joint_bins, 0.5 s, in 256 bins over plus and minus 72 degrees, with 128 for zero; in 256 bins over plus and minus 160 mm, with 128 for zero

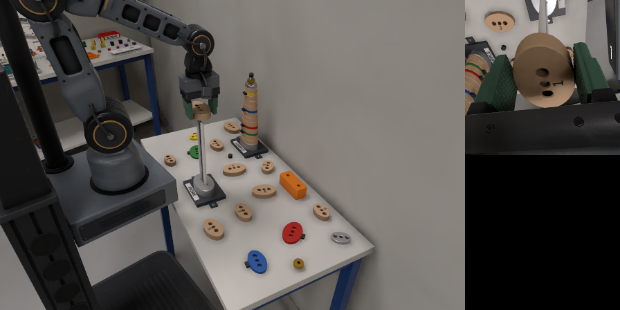R joints 15 -19 137 0 62 -93, 297 -64 302, 0 0 -100, -98 21 0, 59. Torso joints 476. Base. Camera -155 -781 723, 51 65 -56, 79 -62 0

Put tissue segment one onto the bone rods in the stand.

110 133 132 102 124 160 156 128 128 128 128
